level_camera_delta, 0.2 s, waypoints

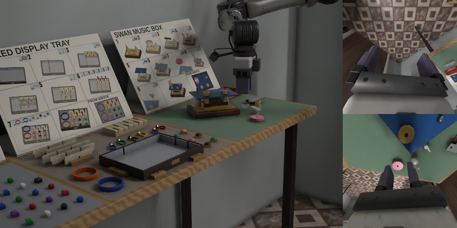R 213 382 1509, 0 100 0, 30 0 95, 35. L 698 247 1419, 0 100 0, -99 0 14, 94. Base. Camera 479, -1 29 96, 100 3 0

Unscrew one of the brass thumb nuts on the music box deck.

R476485517501540500500 L500500500 B500500500
